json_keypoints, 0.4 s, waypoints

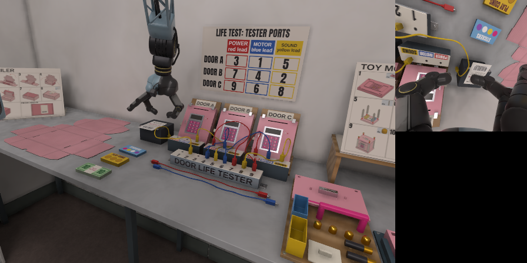R 480 684 155, 0 27 -96, -86 49 13, 38, tips 0 -32 158, 30 125 157, 0 30 160, -30 125 157. Base. Camera 375 -188 402, 27 90 -34, 96 -27 5
{"arm": {"points": [479.8, 651.7, 270.3, 505.6, 670.1, 150.9, 455.1, 698.6, 158.7], "thumb": [0.0, -32.1, 157.7], "index": [30.3, 124.6, 157.0], "middle": [0.0, 29.6, 160.2], "ring": [-30.3, 124.8, 156.9]}, "base": [0.0, 0.0, 0.000]}

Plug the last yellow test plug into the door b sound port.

{"arm": {"points": [466.6, 676.7, 226.5, 477.3, 690.3, 105.6, 434.3, 703.2, 111.7], "thumb": [0.0, -25.4, 157.8], "index": [30.3, 124.4, 157.2], "middle": [0.0, 22.5, 160.2], "ring": [-30.3, 124.7, 157.0]}, "base": [-0.1, 0.1, 0.000]}
